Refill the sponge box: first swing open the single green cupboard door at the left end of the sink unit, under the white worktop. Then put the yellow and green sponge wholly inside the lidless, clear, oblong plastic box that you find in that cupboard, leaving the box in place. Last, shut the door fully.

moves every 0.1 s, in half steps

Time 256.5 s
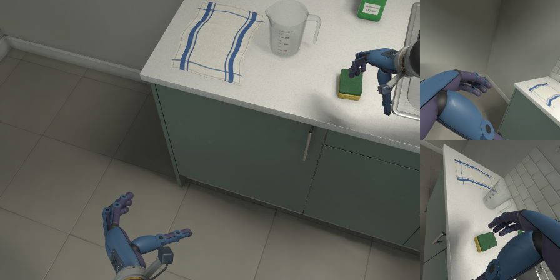C557 R588719421500600500460500592116t515473639i523611642m506611642r489611637e710719394 L461695332540556573586505449116t515527639i523389642m506389642r489389637e453776225

R504496499 L504496499
L507504507t500497501i500504500m500504500r500504500
L511518518500502500500t500494502i500507500m500507500r500507500
L516532530500504500500t500491502i500510500m500510500r500510500
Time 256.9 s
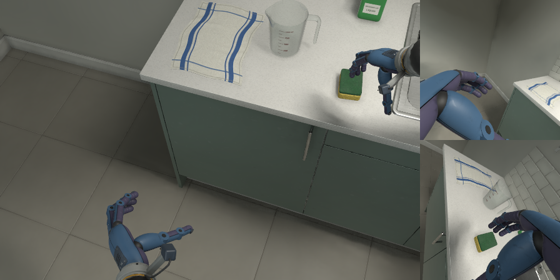C557 R588719421500600500460500592116t515473639i523611642m506611642r489611637e710719394 L463698334540556572586505449113t515522640i523395642m506395642r490394637e453777225

L522544541502506500500t500490501i500510500m500510500r500510500
L525554550502508498500t500491503i500511500m500511500r500511500
L529564558500508498500t500491501i500511500m500511500r500511500
L532570563500510498500t500489500i500511500m500511500r500511500
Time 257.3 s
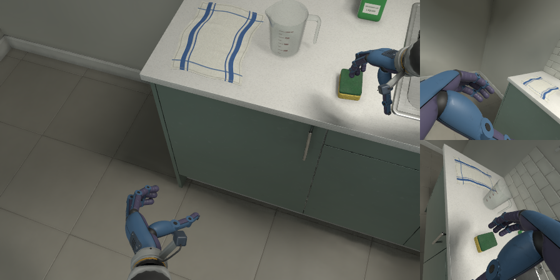C557 R588719421500600500460500592116t515473639i523611642m506611642r489611637e710719394 L468711345545555570583504444086t515510643i523409642m506409642r490408637e454785227

L533572567502510498500t500488500i500510500m500511500r500510500
L531574568502508498500t500496499i500510500m500511500r500510500
L533574567502508498500i500510500m500510500r500510500
L533574567502510498500t500495498i500505500m500505500r500505500
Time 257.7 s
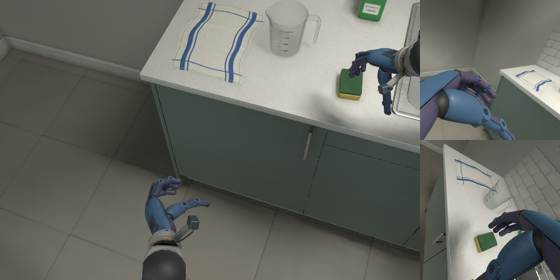C557 R588719421500600500460500592116t515473639i523611642m506611642r489611637e710719394 L474727360551554567579503438066t515503642i523422642m506422642r490421637e456795232

L533574567502510498500t500493501i500505500m500504500r500505500
L533574567500508498500
L533574567500508498500t500495501i500502500r500502500
L533572567502510498500t500495501
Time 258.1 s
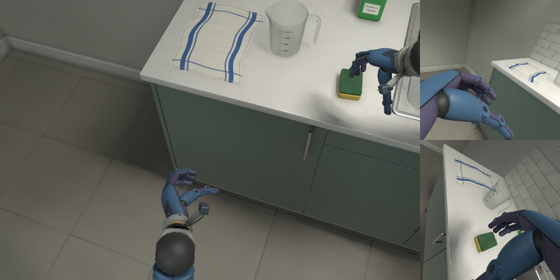C557 R588719421500600500460500592116t515473639i523611642m506611642r489611637e710719394 L481744374556553564574502433056t515496643i523425642m506425642r490424637e459805239

L533574567502510498500t500499500
L531574568502508498500t500496501i500503500m500502500
L533574567502508498500t500499500i501500500m501500500
L535574567502508498500t500498501i500501500m500501500
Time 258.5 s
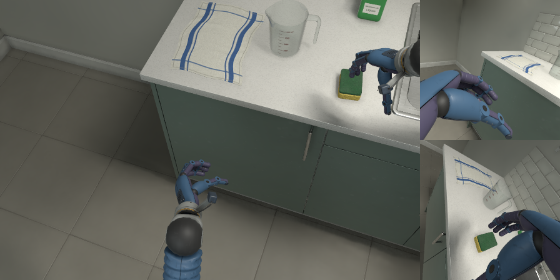C557 R588719421500600500460500592116t515473639i523611642m506611642r489611637e710719394 L487760388561551560570501428052t515493644i523426642m506426642r490424637e464816247

L535572567500508498500t499500500i500498500m500499500
L538572564500508498500
L544570563502508500500t500500499i500499500
L554566561502508500500e532540539
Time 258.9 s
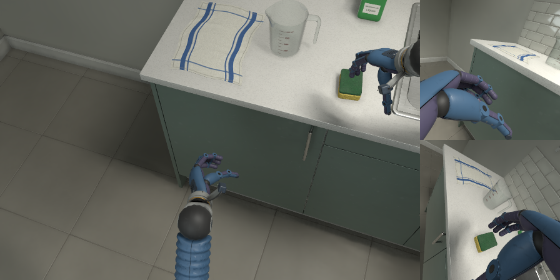C557 R588719421500600500460500592116t515473639i523611642m506611642r489611637e710719394 L496776402566550557565501424053t515493644i523425642m506425642r490424637e470825255

L563560557502506498500
L574552549500504498500
L585548543500504500500
L592538538
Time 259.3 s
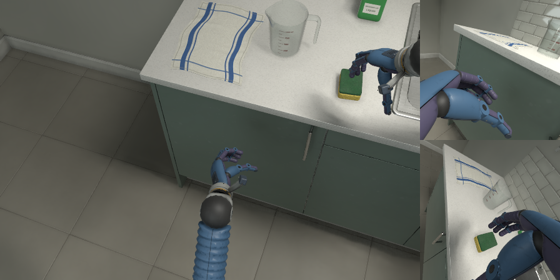C557 R588719421500600500460500592116t515473639i523611642m506611642r489611637e710719394 L512788413568549554562500422052t515492644i523425642m506425642r490424637e476832264

L598532533
L599526529
L598522525
L589520522e537526538
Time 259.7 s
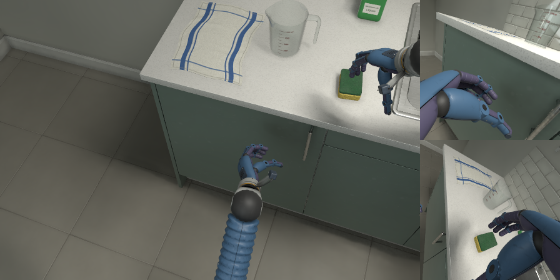C557 R588719421500600500460500592116t515473639i523611642m506611642r489611637e709719394 L532794419568549554562500422052t515492644i523425642m506425642r490424637e485839272

L579516518e532522533
L566512514e529518527
L551508511
L534504506
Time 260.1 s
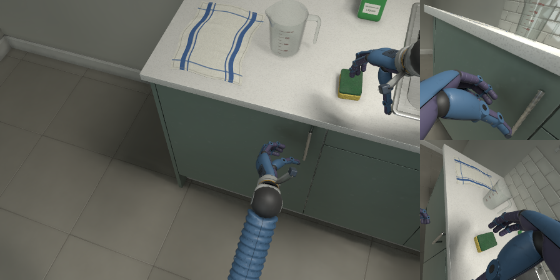C557 R588719421500600500460500592116t515473639i523611642m506611642r489611637e709719394 L544797422568549554562500422052t515492644i523425642m506425642r490424637e491842278

R502498498
hold
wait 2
L502496500
hold
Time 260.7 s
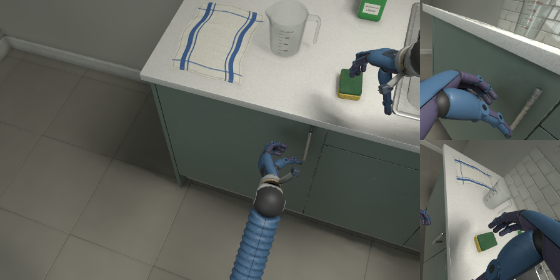C557 R588719421500600500460500592116t515473639i523611642m506611642r489611637e709719394 L545797422568549554562500422052t515492644i523425642m506425642r490424637e491843279

L504492499
hold
hold
hold
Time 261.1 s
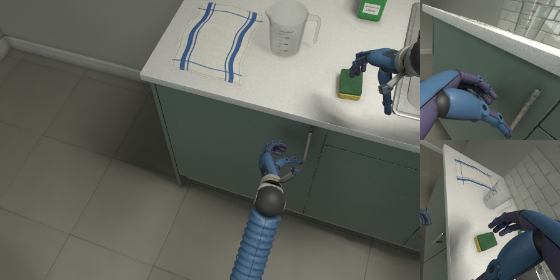C557 R588719421500600500460500592116t515473639i523611642m506611642r489611637e709719394 L545797422568549554562500422052t515492644i523425642m506425642r490424637e492843279

L516502509t500498500i500502500m500502500r500502500
L533508522t500495500i500505500m500505500r500505500
L547512534t500495500i500505500m500505500r500505500
L552514539t499495500i500505500m500505500r500505500
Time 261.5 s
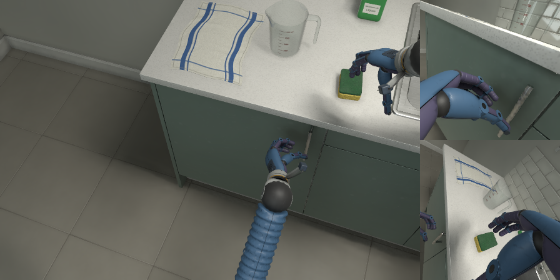C557 R588719421500600500460500592116t515473639i523611642m506611642r489611637e709719394 L552799428568549554562500422041t515486644i523430642m506430642r490429637e496844284

L552514537t499495500i500505500m500505500r500505500
L547512532t500495500i500505500m500505500r500505500
L535510524t500495500i500505500m500505500r500505500e525506524
L526506518t500495500i500505500m500505500r500505500e515504518
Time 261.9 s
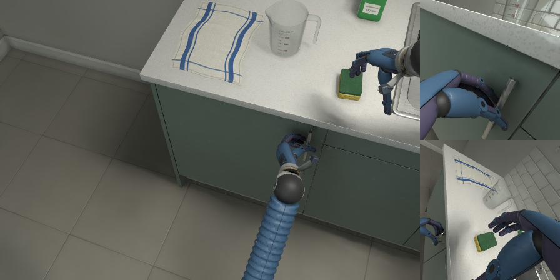C557 R588719421500600500460500592116t515473639i523611642m506611642r489611637e709719394 L561802434568550554562500422028t515479644i523436642m506436642r490436637e502846291

L514500510t500495500i500505500m500505500r500505500
L507498503t500499500i500505500m500505500r500505500
R500496498 Lt501500500i500505500m500505500r500505500
Li500505500m500505500r500505500
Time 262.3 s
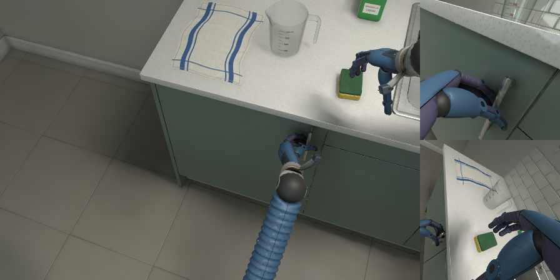C557 R588719421500600500460500592116t515473639i523611642m506611642r489611637e709719394 L562803435568549554562500422022t514480644i523443642m506443642r490442637e503846292

Li500505500m500505500r500505500
Lt501500500i500505500m500505500r500505500
Li500505500m500505500r500505500
R502496498 L500498498i500505500m500505500r500501500
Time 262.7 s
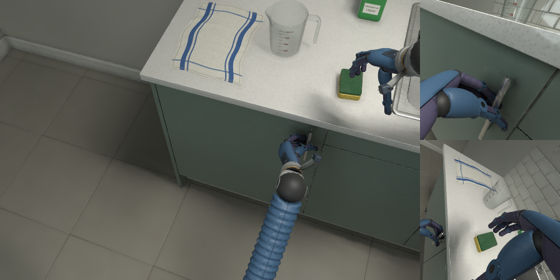C557 R588719421500600500460500592116t515473639i523611642m506611642r489611637e709719394 L562803435568549554562500422017t514481644i523449642m506448643r490447638e503846292

L497498492500502500500i500506500m500501500r500499499
L493496483i500501500m500501499r500501499
L487496472500504500500t500488500i498505497m500505497r500502499
L481496461500508500500t501476500i497509495m499509496r500503499
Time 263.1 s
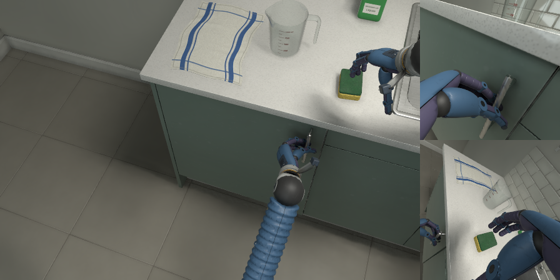C557 R588719421500600500460500592116t515473639i523611642m506611642r489611637e709719394 L560803431569549553560501420010t514475645i522453641m507447644r490446637e502846290

L472496448500510500500t502470498i497513493m499512494r500504498
L464496439500510500500t503475498i497514493m499514493r500505498
L455496431500510498500t503474496i497516492m499518491r500506498
L447496424498512498500m499517492e445488423
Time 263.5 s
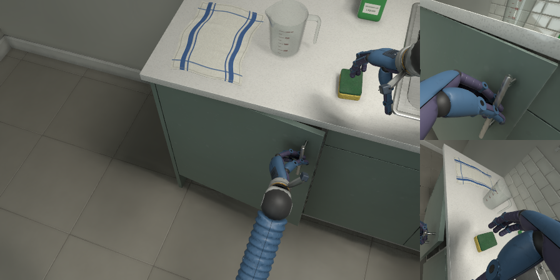C557 R588719421500600500460500592116t515473639i523611642m506611642r489611637e709719394 L553803419573549548555501416003t513470645i524456640m506448644r489447637e494846279

L438496416498514500500i496514493
L431496413498514500500i494511495
L425496412498514498500
L422498417498514498500t506473497i497512494r501506497
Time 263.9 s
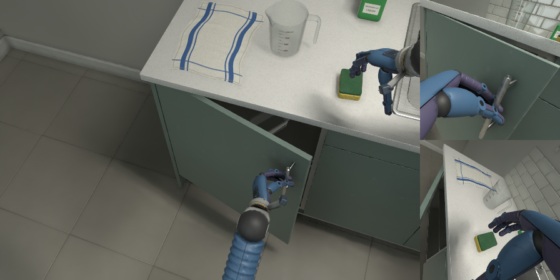C557 R588719421500600500460500592116t515473639i523611642m506611642r489611637e709719394 L540803400577549541546501411003t511470645i521456641m506449644r489447637e482842259

L418498419498512498500t507474497i498514493
L415498422498510500500
L411496427498510500500
L410496431498508500500t506474496i495511493
